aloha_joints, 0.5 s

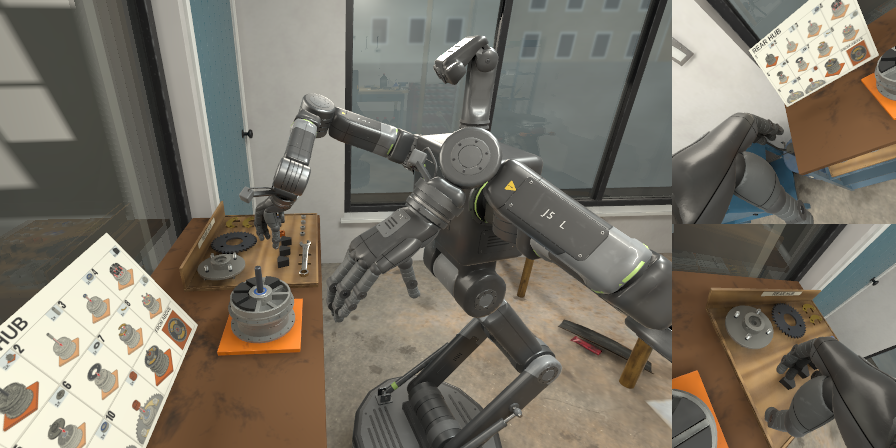R joints 113 14 -113 94 87 -101 141, 481 -102 170, 1 0 -100, 39 -92 0, 44, tips 15 17 125, 24 76 125, 6 77 126, -10 41 66, -21 40 59. L joints 84 86 -46 125 87 -91 38, 358 364 301, 0 -1 -100, -100 0 0, 96, tips 15 12 123, 21 -106 124, 4 -106 125, -13 -107 122, -28 -104 102. Torso joints 316. Base. Camera 511 765 617, -21 -88 -43, -97 23 0
[1.460, 1.504, -0.809, 2.189, 1.525, -1.580, 0.668, 1.00, 0.015, 0.012, 0.123, 0.021, -0.106, 0.124, 0.004, -0.106, 0.125, -0.013, -0.107, 0.122, -0.028, -0.104, 0.102, 1.979, 0.249, -1.969, 1.644, 1.519, -1.761, 2.459, 0.46, 0.015, 0.017, 0.125, 0.024, 0.076, 0.125, 0.006, 0.077, 0.126, -0.010, 0.041, 0.066, -0.021, 0.040, 0.059, 0.316, 0.000, 0.000, 0.000]

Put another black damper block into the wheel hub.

[1.459, 1.506, -0.810, 2.188, 1.525, -1.579, 0.666, 1.00, 0.015, 0.012, 0.123, 0.021, -0.106, 0.124, 0.004, -0.106, 0.125, -0.013, -0.107, 0.122, -0.028, -0.104, 0.102, 1.929, 0.511, -2.116, 1.847, 1.431, -1.695, 2.616, 0.46, 0.015, 0.017, 0.125, 0.024, 0.076, 0.125, 0.006, 0.076, 0.126, -0.010, 0.041, 0.066, -0.021, 0.040, 0.059, 0.316, 0.000, 0.000, 0.000]
